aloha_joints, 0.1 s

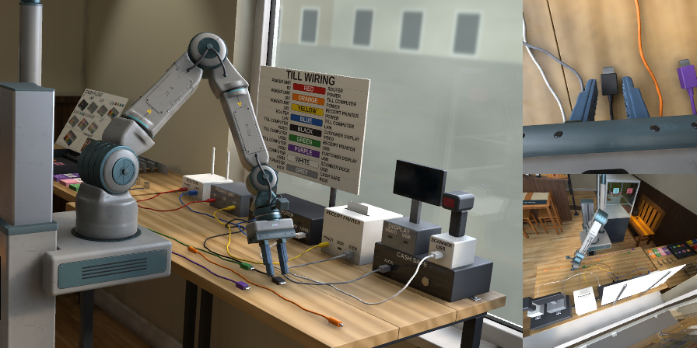R joints -10 41 -43 131 1 8 73, 380 -268 851, -6 -46 -89, -99 12 0, 30. Torso joints 521. Base. Camera -694 -1531 1410, 61 77 -19, 79 -61 7
[-0.175, 0.714, -0.746, 2.287, 0.020, 0.145, 1.270, 0.27, 0.521, 0.000, 0.000, 0.000]

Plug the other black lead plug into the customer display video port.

[-0.157, 0.739, -0.722, 2.289, 0.026, 0.113, 1.269, 0.27, 0.521, 0.000, 0.000, 0.000]
